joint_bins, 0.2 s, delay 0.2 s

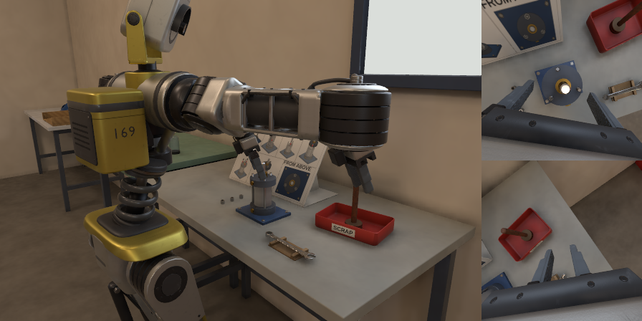R joints 56 93 -58 135 -114 79 72, 361 -378 199, 37 -18 -91, -45 -89 0, 32. L joints 76 23 -86 116 -120 84 59, 389 -11 148, 28 -19 -94, -56 -83 0, 104. Torso joints 463. Base. Camera -364 -765 473, 64 72 -26, 74 -67 -2

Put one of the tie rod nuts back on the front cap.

128 128 128 128 128 128 128 75 134 142 131 127 146 131 95 64 128 128 128 128
